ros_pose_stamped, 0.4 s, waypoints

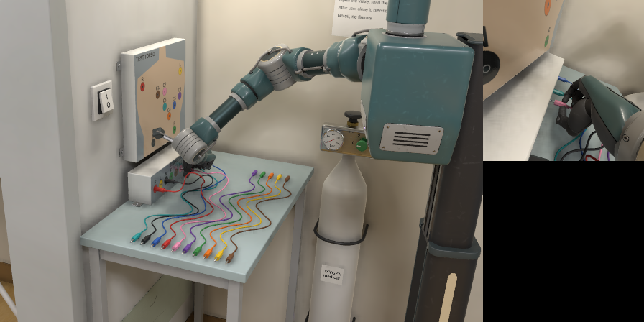R 544 -416 33, 23 -35 -91, -27 -92 28, 1, tips 18 34 106, 19 56 108, 6 45 63, -10 42 56, -22 41 51. Base. Camera 222 1074 656, 11 -93 -36, -99 -13 4
pose: {position: {x: 0.5443, y: -0.4164, z: 0.0335}, orientation: {x: 0.970, y: -0.117, z: 0.140, w: 0.162}}
gripper: {position: 0.0008}
thumb: {thumb_x: 0.0177, thumb_y: 0.0344, thumb_z: 0.1060}
index: {index_x: 0.0187, index_y: 0.0556, index_z: 0.1078}
middle: {middle_x: 0.0063, middle_y: 0.0447, middle_z: 0.0633}
ring: {ring_x: -0.0103, ring_y: 0.0418, ring_z: 0.0562}
little: {little_x: -0.0217, little_y: 0.0411, little_z: 0.0510}
base: {forward: 0.0000, left: 0.0000, turn_left: 0.000}

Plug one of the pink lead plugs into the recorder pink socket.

pose: {position: {x: 0.5486, y: -0.4179, z: 0.0326}, orientation: {x: 0.969, y: -0.119, z: 0.143, w: 0.161}}
gripper: {position: 0.0000}
thumb: {thumb_x: 0.0174, thumb_y: 0.0404, thumb_z: 0.1019}
index: {index_x: 0.0197, index_y: 0.0487, index_z: 0.1038}
ring: {ring_x: -0.0105, ring_y: 0.0421, ring_z: 0.0560}
little: {little_x: -0.0217, little_y: 0.0421, little_z: 0.0510}
base: {forward: 0.0002, left: 0.0000, turn_left: 0.000}
